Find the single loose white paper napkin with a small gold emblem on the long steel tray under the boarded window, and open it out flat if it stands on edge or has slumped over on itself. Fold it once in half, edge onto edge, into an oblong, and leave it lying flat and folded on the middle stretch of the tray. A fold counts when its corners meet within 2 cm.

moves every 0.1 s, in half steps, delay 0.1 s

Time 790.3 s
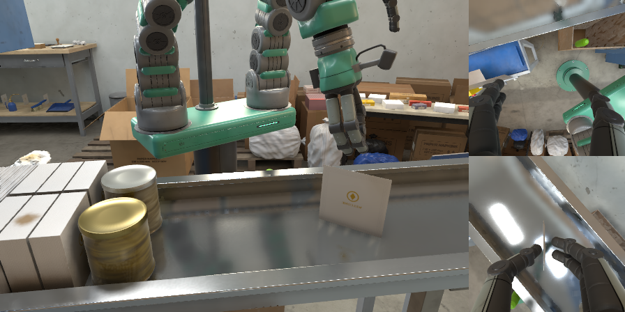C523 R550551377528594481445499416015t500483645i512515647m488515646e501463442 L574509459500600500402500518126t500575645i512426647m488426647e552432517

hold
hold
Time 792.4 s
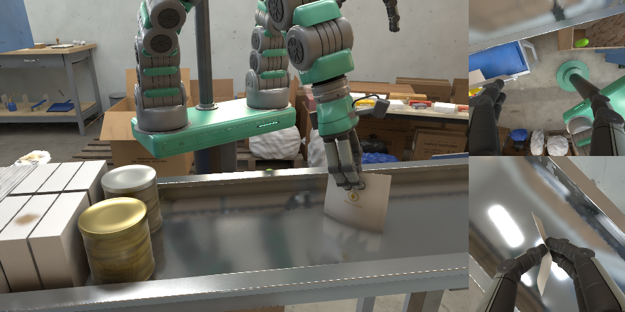C523 R551569379528594481443500418000t500493645i512506647m488506646e505471440 L574509459500600500402500518126t500575645i512426647m488426647e552432517

hold
hold
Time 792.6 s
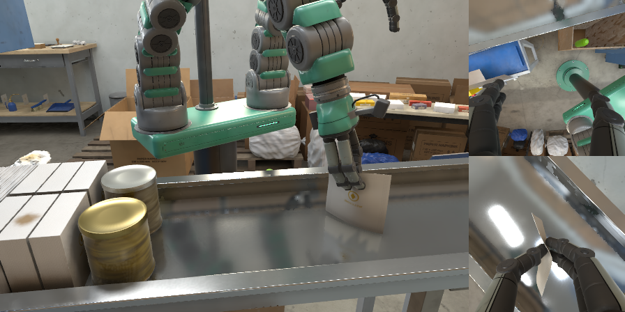C523 R551569379528594481443500418000t500493645i512506647m488506646e505471440 L574509459500600500402500518126t500575645i512426647m488426647e552432517

R494500500505514497500
R486500499508528492500
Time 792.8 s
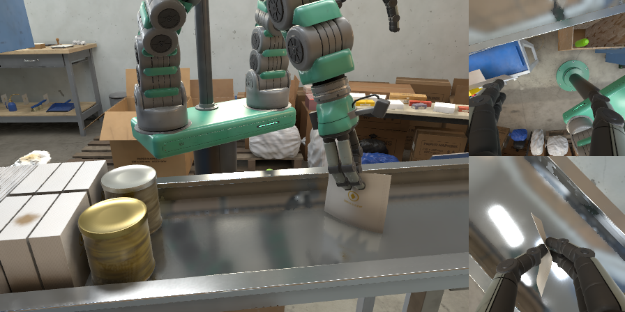C523 R551569379528594481442501418000t500493645i512506647m488506646e505471440 L574509459500600500402500518126t500575645i512426647m488426647e552432517

R482500498511534488500
R482500499511534488500
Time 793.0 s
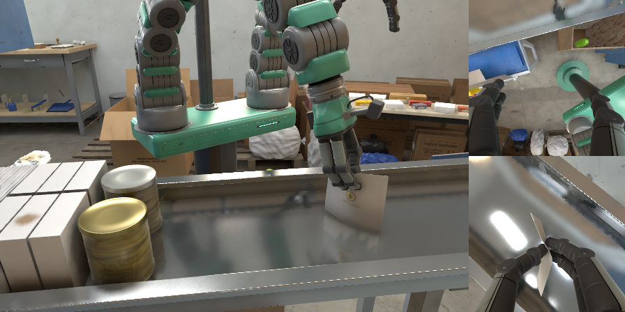C523 R549569379530593480433506426000t500493645i512506647m488506646e504471440 L574509459500600500402500518126t500575645i512426647m488426647e552432517

R479502501511534490500
R479504501511536488500
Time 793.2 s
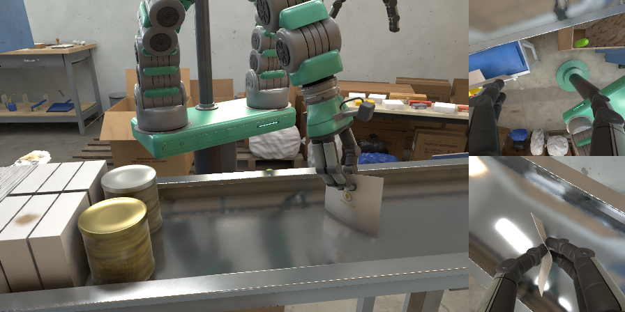C523 R547569378531593480425512435000t500493645i512506647m488506646e502470440 L574509459500600500402500518126t500575645i512426647m488426647e552432517

R478506498510534486500e483498502
R476508496508532484500
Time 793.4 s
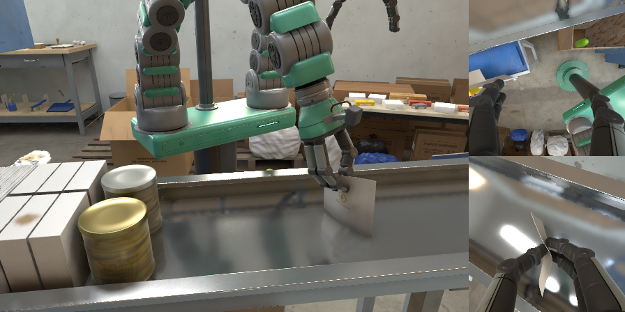C523 R545569379533592480417518447000t500493645i512506647m488506646e500470440 L574509459500600500402500518126t500575645i512426647m488426647e552432517

R472510497509532482500
R471514499509532482500
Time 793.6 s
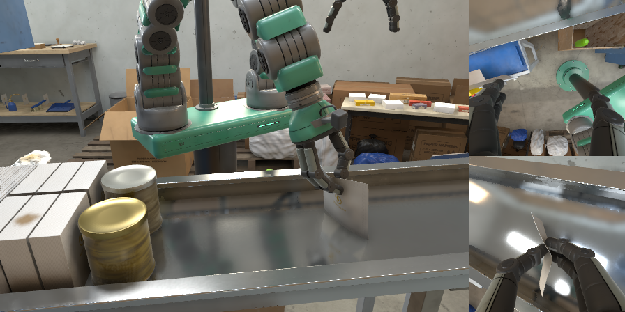C523 R542570378536591479413525457000t500493645i512506647m488506646e498469440 L574509459500600500402500518126t500575645i512426647m488426647e552432517

R472516497507530481500
R469522498507530479500
